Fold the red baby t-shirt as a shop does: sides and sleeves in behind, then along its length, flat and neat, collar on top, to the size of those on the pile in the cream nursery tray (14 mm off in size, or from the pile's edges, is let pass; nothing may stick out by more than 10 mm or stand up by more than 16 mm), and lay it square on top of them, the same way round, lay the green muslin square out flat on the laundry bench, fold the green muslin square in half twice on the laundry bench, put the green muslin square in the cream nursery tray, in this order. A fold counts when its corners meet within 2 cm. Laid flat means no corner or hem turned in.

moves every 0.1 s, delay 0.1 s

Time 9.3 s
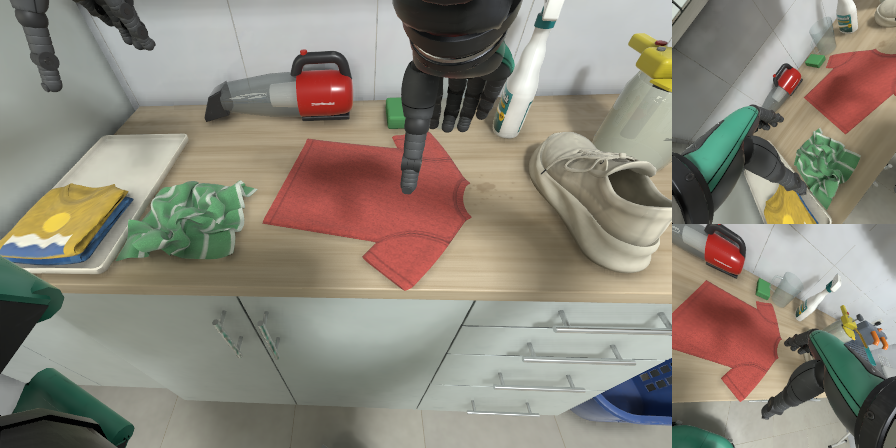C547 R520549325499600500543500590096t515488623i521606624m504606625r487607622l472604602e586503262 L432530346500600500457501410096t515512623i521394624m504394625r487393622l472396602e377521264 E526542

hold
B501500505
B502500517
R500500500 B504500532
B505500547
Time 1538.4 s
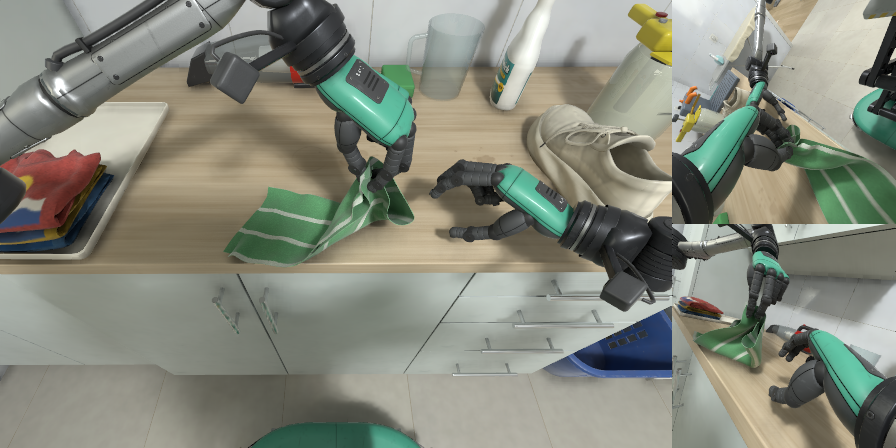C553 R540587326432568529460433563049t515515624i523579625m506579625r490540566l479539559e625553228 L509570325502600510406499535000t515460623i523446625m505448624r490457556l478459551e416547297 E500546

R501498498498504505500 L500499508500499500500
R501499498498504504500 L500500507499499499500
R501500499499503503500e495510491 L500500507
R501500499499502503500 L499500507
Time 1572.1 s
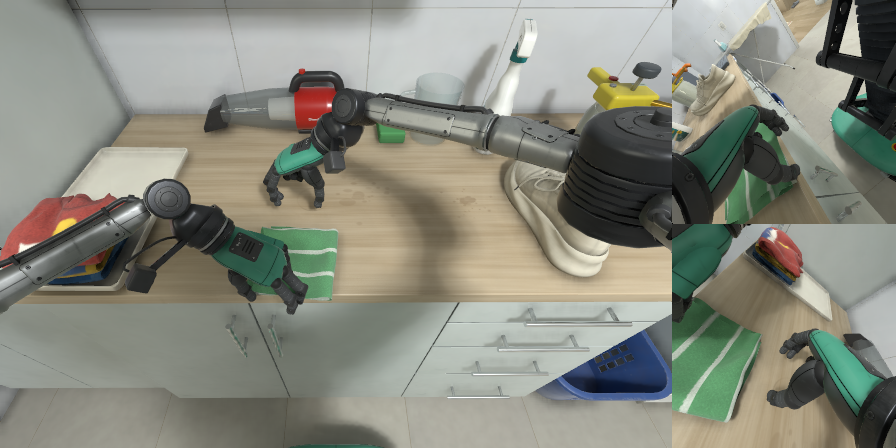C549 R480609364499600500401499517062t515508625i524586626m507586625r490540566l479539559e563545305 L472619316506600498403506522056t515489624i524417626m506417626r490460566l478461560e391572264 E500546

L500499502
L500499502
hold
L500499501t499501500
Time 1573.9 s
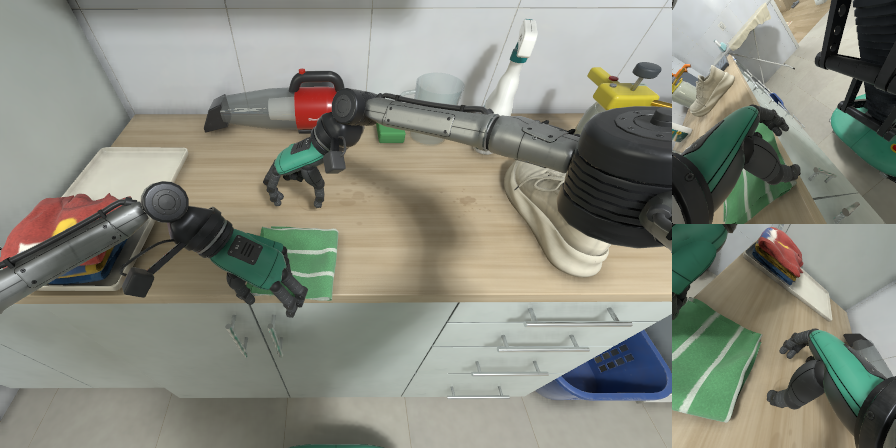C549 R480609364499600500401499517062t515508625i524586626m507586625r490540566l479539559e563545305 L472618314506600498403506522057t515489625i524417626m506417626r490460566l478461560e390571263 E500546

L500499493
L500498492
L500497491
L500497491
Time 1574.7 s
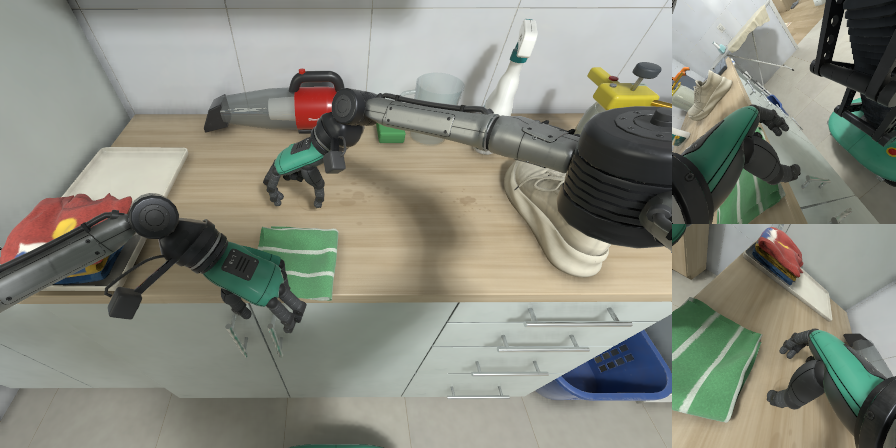C549 R480609364499600500401499517062t515508625i524586626m507586625r490540566l479539559e563545305 L472617307506600498403506522057t515489625i524417626m506417626r490460566l478461560e386569259 E500546

L500499498
hold
hold
R500500495501500502500 L500501503
R499500490501500503500 L500502505
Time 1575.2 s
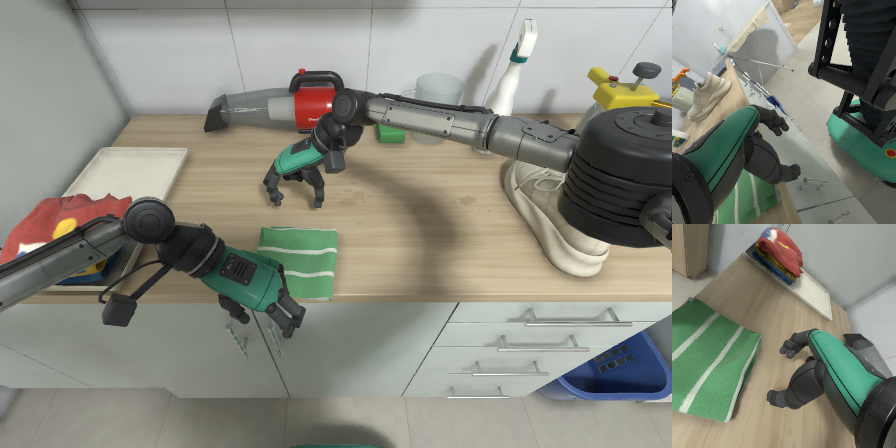C549 R480610364499600500401499517062t515508625i524586626m507586625r490540566l479539559e563545305 L472616305506600498403506522057t515489625i524417626m506417626r490460566l478461560e385569258 E500546

R499500488501500504500 L501503505
R499499486501500505500e516500497 L501503505
R500499485500500506500e518500496 L500503505
R500500485500500507500 L500503505
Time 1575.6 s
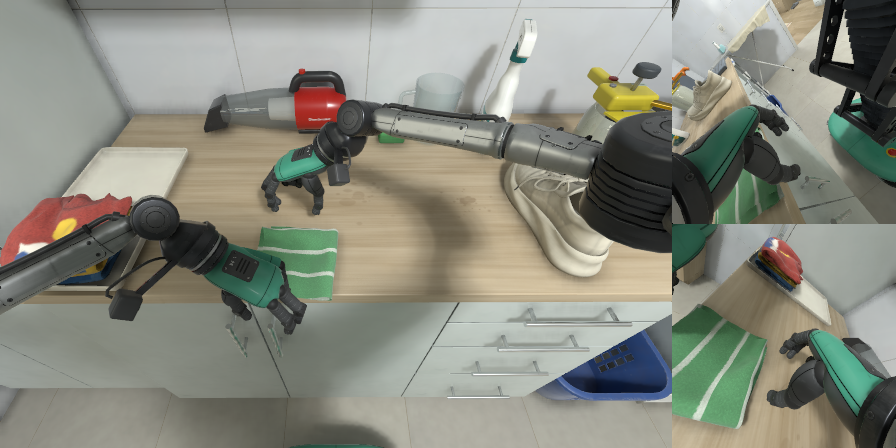C549 R480610360493600502402493517062t515508625i524586626m507586625r490540566l479539559e569545304 L472618307506600498403506522057t515489625i524417626m506417626r490460566l478461560e387570259 E500546

R499501486501500507500 L500502504
R499501488501500507500 L500501504
R500501490501500507500 L500502504
R501501494501500507500 L500502504
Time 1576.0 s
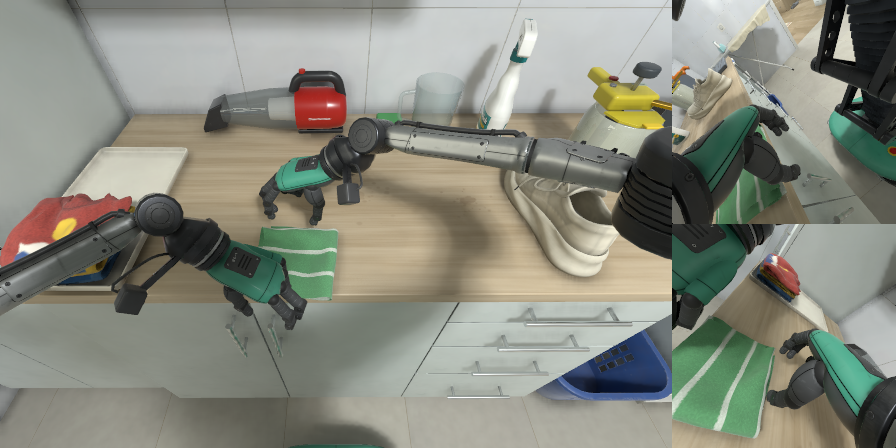C549 R479610354483598503403482517062t515508625i524586626m507586625r490540566l479539559e576547302 L472619310506600498403506522057t515489625i524417626m506417626r490460566l478461560e388571260 E500546

R500502497 L500501504
R500503499500500502500 L500500504
R500503499 L500500504
R500504500500500500500 L500500504
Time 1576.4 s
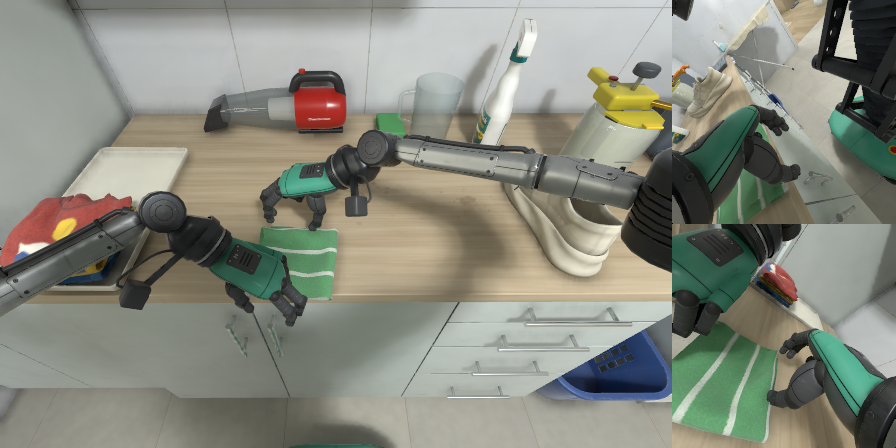C549 R479611352476597504404476516062t515508625i524586626m507586625r490540566l479539559e579550300 L472619311506600498403506522057t515489625i524417626m506417626r490460566l478461560e389571261 E500546

R500504500 L500500503
R500504500 L500500503
R500505500 L500500503
R500505500 L500500502
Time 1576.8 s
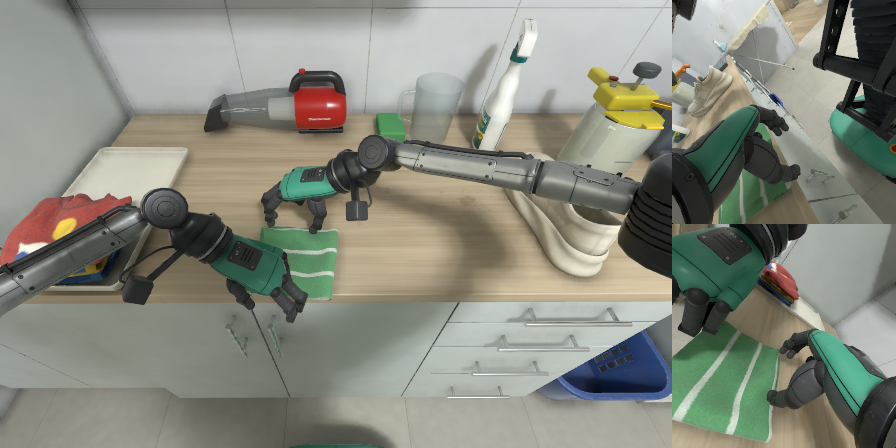C549 R479612352476597504404476516062t515508625i524586626m507586625r490540566l479539559e579552300 L472619313506600498403506522057t515489625i524417626m506417626r490460566l478461560e389572262 E500546

R500504500 L500499502
R500503500 L500499502
hold
hold
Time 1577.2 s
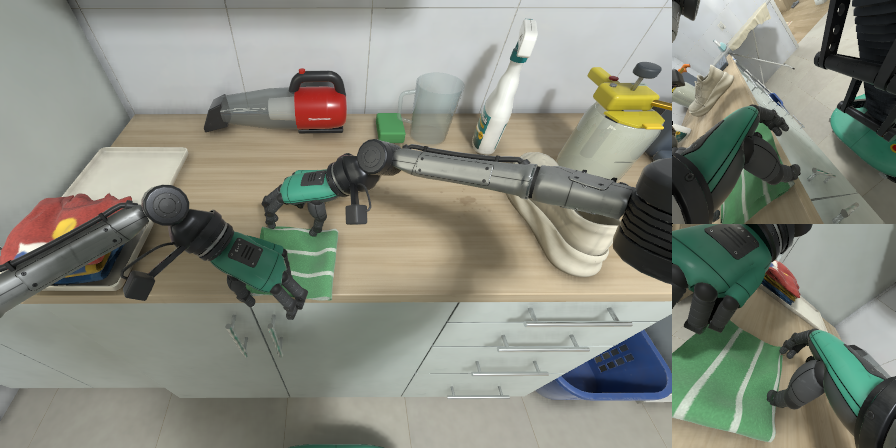C549 R479614352476597504404476516062t515508625i524586626m507586625r490540566l479539559e579553300 L472619314506600498403506522057t515489625i524417626m506417626r490460566l478461560e390572263 E500546

L500500500
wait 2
R500501500
hold
R500501499
L500499501
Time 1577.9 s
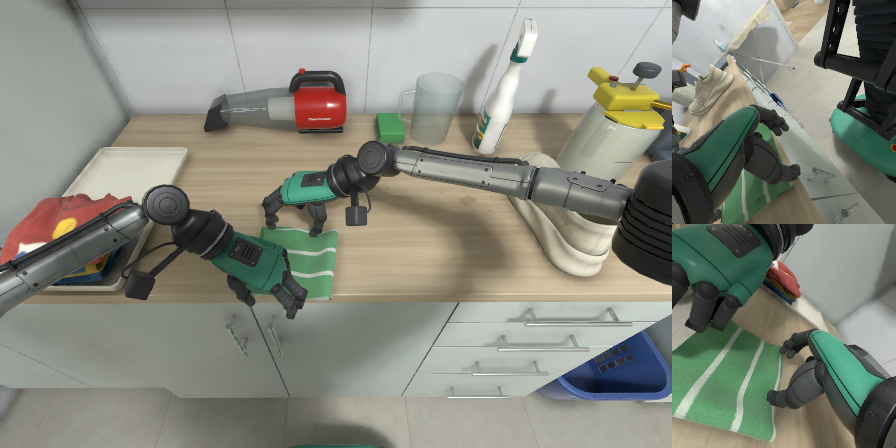C549 R479615352476597504404476516062t515508625i524586626m507586625r490540566l479539559e578553300 L472619314506600498403506522057t515489625i524417626m506417626r490460566l478461560e390572263 E500546

hold
L500499501
R501500500 L500499501
L500499502
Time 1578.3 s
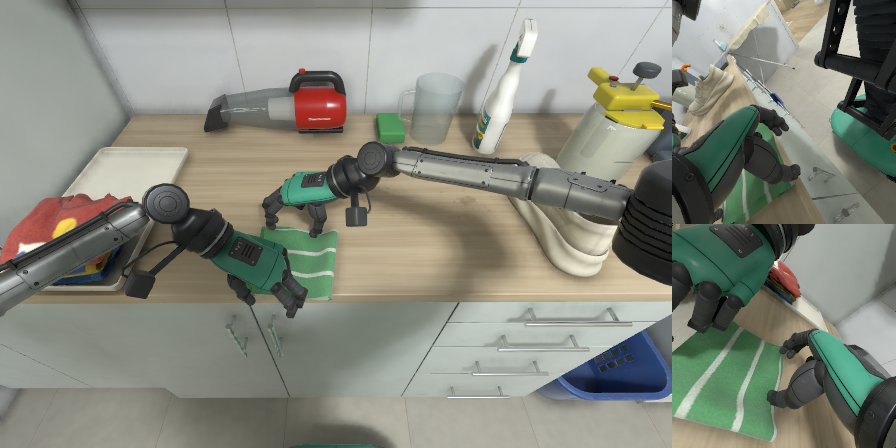C549 R479615352476597504404476516062t515508625i524586626m507586625r490540566l479539559e579553299 L472619314506600498403506522057t515489625i524417626m506417626r490460566l478461560e390572263 E500546

R501500500 L500499502
R502500501 L500498502
R502500501t501499500 L500498502
R502500500 L500499502
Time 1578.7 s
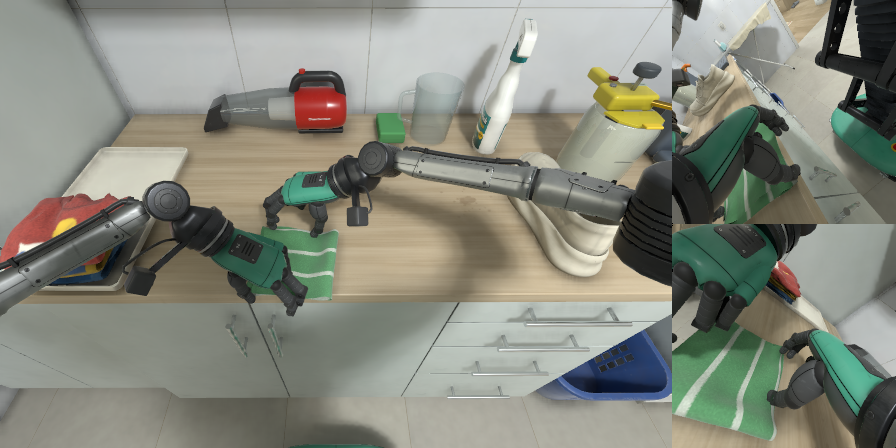C549 R480615352476597504404476516062t515508625i524586626m507586625r490540566l479539559e579553299 L472619315506600498403506522057t515489625i524417626m506417626r490460566l478461560e390572264 E500546

R503500500 L500499502
R503500500
R503500501 L500499501
R503500501t499499500 L500499501
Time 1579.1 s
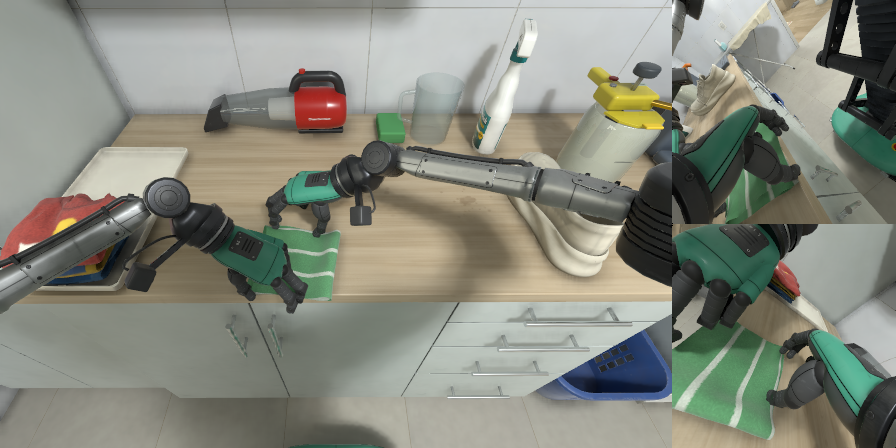C549 R481615352476597504404476516062t516508625i524586626m507586625r490540566l479539559e580553299 L472618316506600498403506522057t515489625i524417626m506417626r490460566l478461560e391572264 E500546

R504500501 L500499502
R503500500
R502500500t499499499
hold
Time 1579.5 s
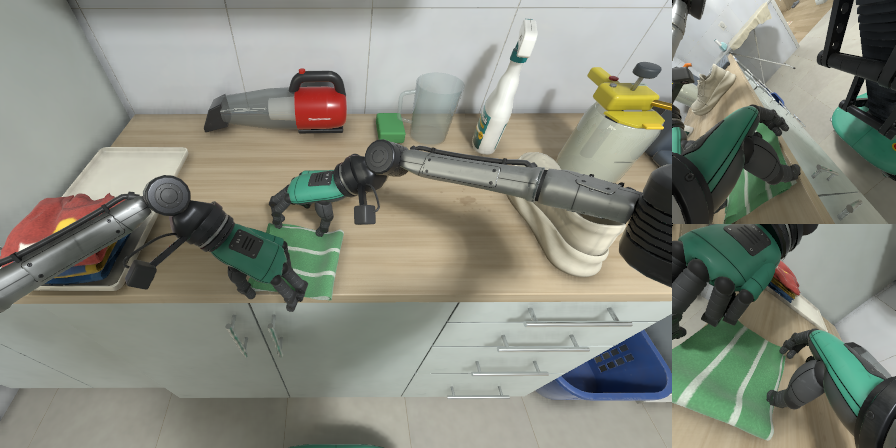C549 R482615353476597504404476516063t515508625i524586626m507586625r490540566l479539559e580554299 L472618317506600498403506522057t515489625i524417626m506417626r490460566l478461560e391572264 E500546

hold
Rt500499500
Rt500500501
R500499500
R500496500
